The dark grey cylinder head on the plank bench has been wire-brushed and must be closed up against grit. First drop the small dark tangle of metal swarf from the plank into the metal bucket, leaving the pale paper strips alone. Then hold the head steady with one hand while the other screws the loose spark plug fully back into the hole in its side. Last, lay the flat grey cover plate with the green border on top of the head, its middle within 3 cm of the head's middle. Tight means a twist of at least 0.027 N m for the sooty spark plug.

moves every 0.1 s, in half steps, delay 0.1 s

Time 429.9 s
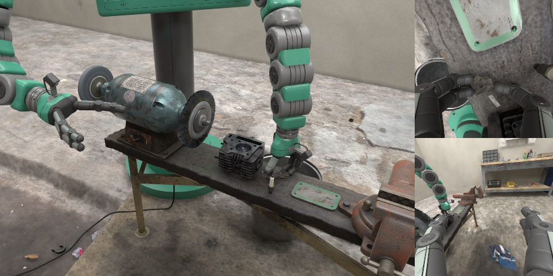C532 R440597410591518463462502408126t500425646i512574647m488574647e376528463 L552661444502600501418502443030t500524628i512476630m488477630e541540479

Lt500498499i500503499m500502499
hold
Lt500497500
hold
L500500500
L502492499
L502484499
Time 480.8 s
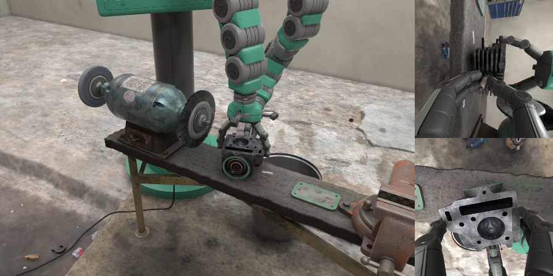C532 R524641454502600499409502541121t500429646i512566647m488569647e503517479 L529648476474525407486404477006t500511646i512490647m488487646e573574527

Lt500497500i500505500m500505500
Lt500496498i500502499m500502499
Lt500489494i500506496m500507496
Lt500483491i500510494m500512494
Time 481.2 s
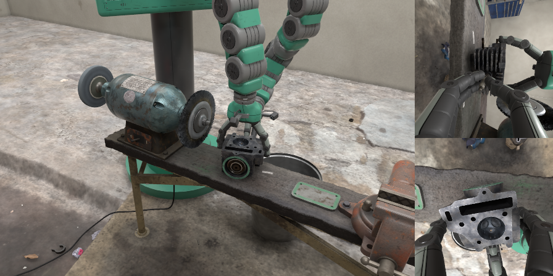C532 R524641454502600499409502541121t500429646i512566647m488569647e503517479 L530648476474525407486404477000t500509646i512494646m488489647e573574527

Lt500482490i500511494m500514493
L499500503494506477500t500484491i500508496m500515493
L498498501483518435500i500507497
L498496501474526404500
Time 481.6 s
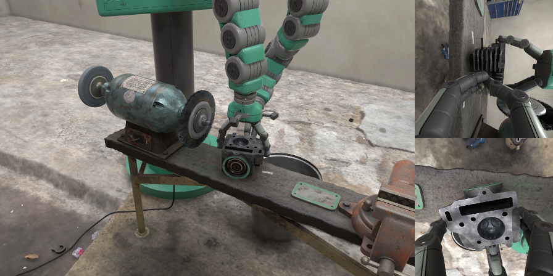C532 R524641454502600499409502541121t500429646i512566647m488569647e503517480 L529648476474525407475405481000t500507644i512500643m488489646e573574526

L498496501470530391500t500485492
L496498502469530389500
L495498503471532388500
L495498503471532390500
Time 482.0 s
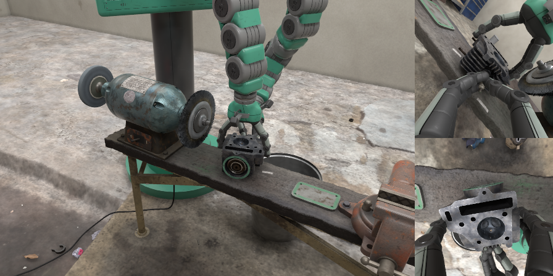C532 R524641454502600499409502541121t500429646i512566647m488569647e503517480 L529647476474525407415448509000t500506644i512500643m488489646e572573526

L496498502470530391500
L496500500467530390500
L496500500469532389500
L496502502470532391500
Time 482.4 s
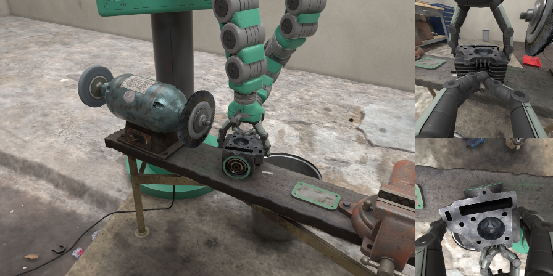C532 R524641454502600499409502541121t500429646i512566647m488569647e503517479 L527647476474525407409526532000t500506644i512500643m488490646e571573526

L496502502470530391500
L496504502470530391500
L498504501470530391500
L498504501470532391500
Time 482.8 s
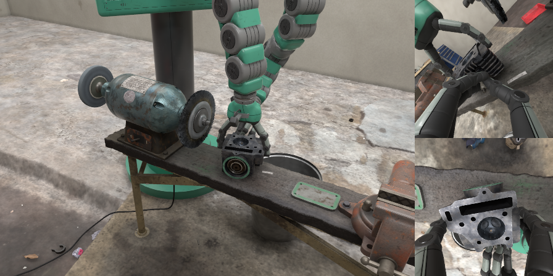C532 R524641454502600499409502541121t500429646i512566647m488569647e502517479 L527648477475526407462586534000t500507645i512500643m488491645e570575526

L498504501471532388500
L501504502471532388500
L503504501471532390500
L504504500470530391500t500482490m500513495
